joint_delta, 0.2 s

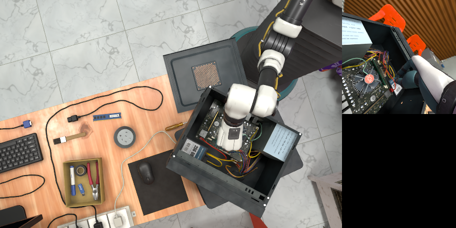R joints 46 -7 86 9 -93 -27, 631 -142 342, 12 -6 -99, 85 53 8, 0, tips 14 39 125, 17 52 126, 6 44 73, -10 40 65, -22 39 59. Torso joints 425. Camera 694 -323 1256, -5 -3 -100, -48 87 0

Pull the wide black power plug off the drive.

R473497539509468449501t501507498i501496498m500500498r500500498l501500498
